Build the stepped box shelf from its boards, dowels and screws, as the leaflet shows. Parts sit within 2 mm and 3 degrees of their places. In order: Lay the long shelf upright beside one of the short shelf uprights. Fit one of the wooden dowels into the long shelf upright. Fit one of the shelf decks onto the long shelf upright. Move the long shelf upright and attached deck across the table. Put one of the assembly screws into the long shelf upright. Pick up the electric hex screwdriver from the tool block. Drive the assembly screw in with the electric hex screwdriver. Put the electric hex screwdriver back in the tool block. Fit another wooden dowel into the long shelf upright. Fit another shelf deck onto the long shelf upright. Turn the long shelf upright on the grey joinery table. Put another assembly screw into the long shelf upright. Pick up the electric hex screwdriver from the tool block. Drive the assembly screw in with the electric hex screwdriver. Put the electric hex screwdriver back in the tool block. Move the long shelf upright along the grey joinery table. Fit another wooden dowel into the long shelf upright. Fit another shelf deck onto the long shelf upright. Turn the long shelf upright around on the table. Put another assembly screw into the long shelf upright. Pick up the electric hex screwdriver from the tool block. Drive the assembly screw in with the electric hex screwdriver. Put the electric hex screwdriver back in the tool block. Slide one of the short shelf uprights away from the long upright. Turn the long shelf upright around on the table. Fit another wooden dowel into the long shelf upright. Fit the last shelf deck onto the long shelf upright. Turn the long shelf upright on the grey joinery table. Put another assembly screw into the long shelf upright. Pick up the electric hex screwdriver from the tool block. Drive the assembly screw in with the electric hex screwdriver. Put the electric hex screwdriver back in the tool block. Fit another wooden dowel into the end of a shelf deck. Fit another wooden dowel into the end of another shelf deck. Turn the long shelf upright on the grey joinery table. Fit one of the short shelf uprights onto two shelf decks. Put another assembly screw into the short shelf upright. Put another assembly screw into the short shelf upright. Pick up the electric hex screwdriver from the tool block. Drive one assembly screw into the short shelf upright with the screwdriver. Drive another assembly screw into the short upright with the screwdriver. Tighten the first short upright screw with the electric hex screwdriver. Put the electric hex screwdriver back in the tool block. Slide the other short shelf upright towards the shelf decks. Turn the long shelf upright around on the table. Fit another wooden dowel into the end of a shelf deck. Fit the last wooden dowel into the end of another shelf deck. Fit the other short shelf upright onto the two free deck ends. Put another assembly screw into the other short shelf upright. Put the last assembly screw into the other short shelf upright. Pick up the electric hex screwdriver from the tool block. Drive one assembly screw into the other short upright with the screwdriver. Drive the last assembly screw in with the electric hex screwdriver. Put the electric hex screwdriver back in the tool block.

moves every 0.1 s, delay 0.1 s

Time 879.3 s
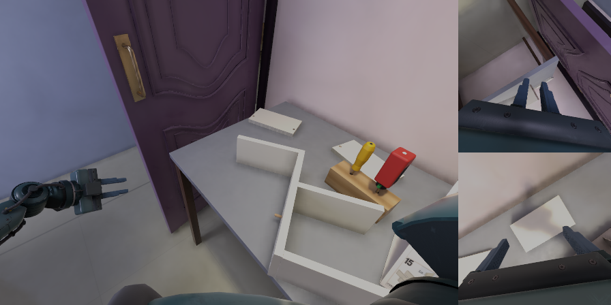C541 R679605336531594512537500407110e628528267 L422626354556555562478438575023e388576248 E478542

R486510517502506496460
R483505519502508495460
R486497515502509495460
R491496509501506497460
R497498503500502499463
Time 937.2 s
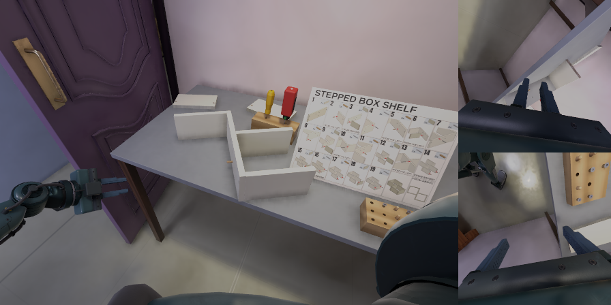C541 R625606283508600496544500590110e603480267 L422626354556555562478438575023e388576248 E478542

hold
hold
R512500510499498499500
R526500520499497497500
R539501526499496496500
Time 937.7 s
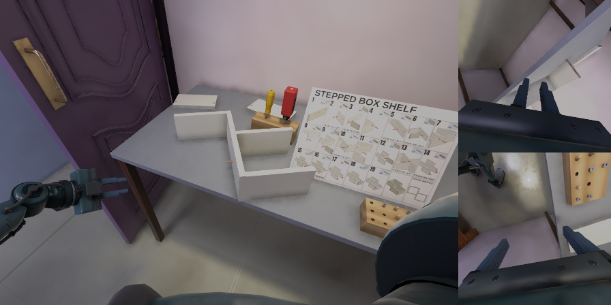C541 R627606284509600495543500590110e604481268 L422626354556555562478438575023e388576248 E478542

R547502529499496496500
R552502529499496496500
R553503528498497496500
R553502527499499496500
R554500526499500496500
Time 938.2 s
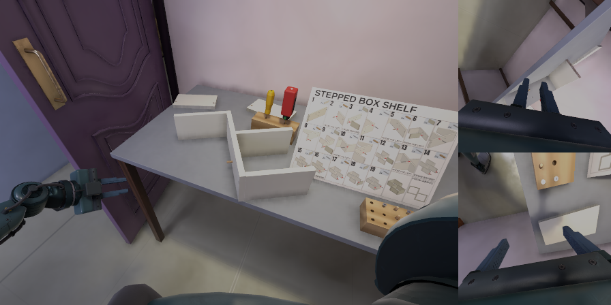C541 R651607299515599494537500593110e613492270 L422625354556555562478438575023e388576248 E478542

R553498526499501497500
R549497527499503498500
R538496525500504500500
R524497521501504501500
R512498513
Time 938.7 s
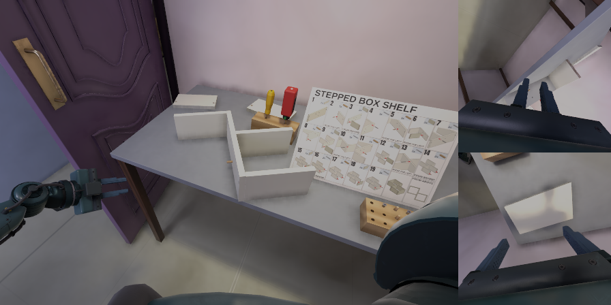C541 R676607313518598491540501592110e622510276 L422626354556555562478438575023e388576248 E478542

R504499504501501500500
hold
hold
hold
hold
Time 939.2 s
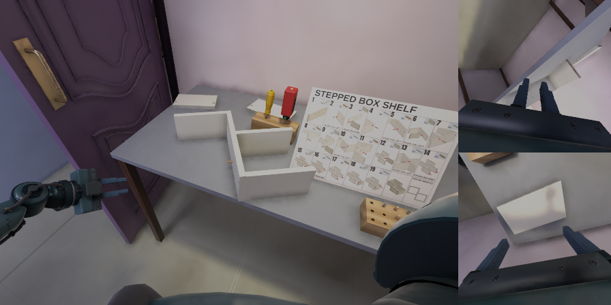C541 R680606317517598492542500591110e623513277 L422626354556555562478438575023e388576248 E478542

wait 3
R502513499
R503527499
R504539498
R505542498
R504541498
